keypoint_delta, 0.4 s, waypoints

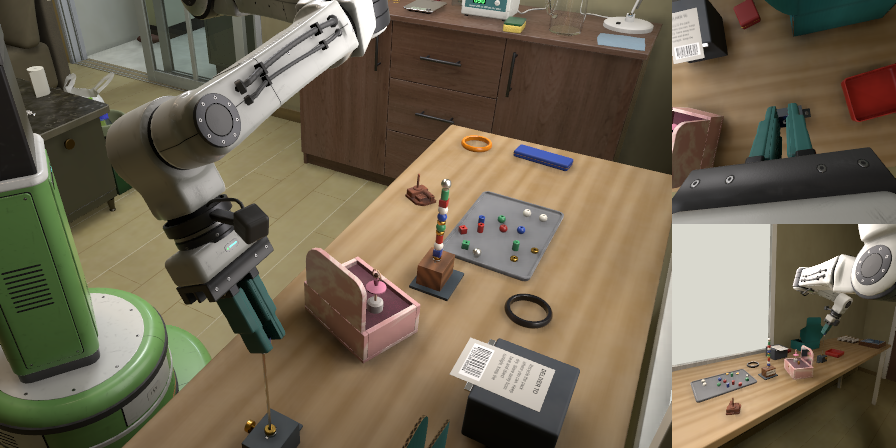R -75 446 448, 42 88 -24, -51 0 -86, 13. Base. Camera 1413, 0 56 83, 100 0 0

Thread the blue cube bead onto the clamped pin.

R500541500497500496502500504
